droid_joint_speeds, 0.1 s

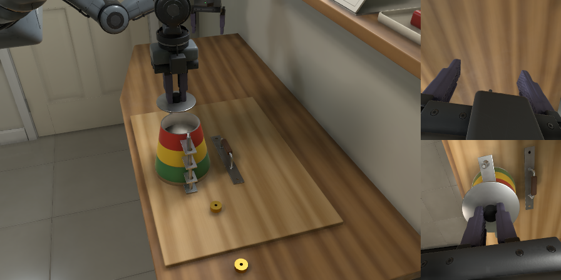R joints 122 51 -123 135 -71 9 -97, 346 -237 214, -1 1 -100, 100 -4 -1, 20. L joints 38 6 6 73 1 -111 55, 616 336 119, 0 0 -100, 91 -42 0, 94. Torso joints 655. Base. Camera 172 -986 673, 26 75 -61, 95 -32 0

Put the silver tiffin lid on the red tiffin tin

[-0.23, 0.17, -0.04, -0.09, 0.00, -0.25, -0.24, 1.00, 0.01, 0.00, 0.00, 0.01, 0.00, -0.02, 0.00, 0.00, -0.010, 0.000, 0.000, 0.00]
